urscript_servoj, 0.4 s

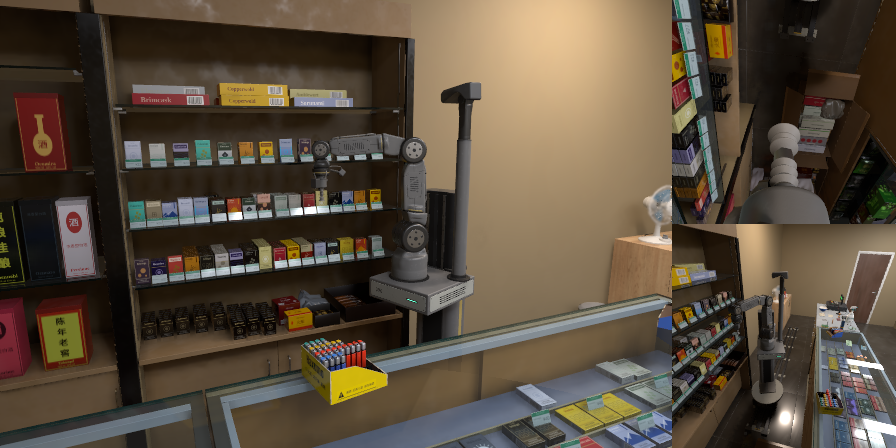R joints 28 -7 -14 102 -2 85 -41, 312 -237 1312, 0 0 -100, 0 100 0, 40. Torso joints 581. Base. Camera 1416 1057 1555, -66 -73 -19, -74 67 -1
servoj([0.4899, -0.1258, -0.2368, 1.7769, -0.0296, 1.4880, -0.7225])
rq_move(0)
set_torso([0.581])
set_base([0.000, 0.000, 0.0000])

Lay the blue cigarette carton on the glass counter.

servoj([0.4855, -0.1470, -0.2227, 1.7527, -0.0852, 1.5117, -0.7151])
set_base([0.000, 0.000, -0.0004])
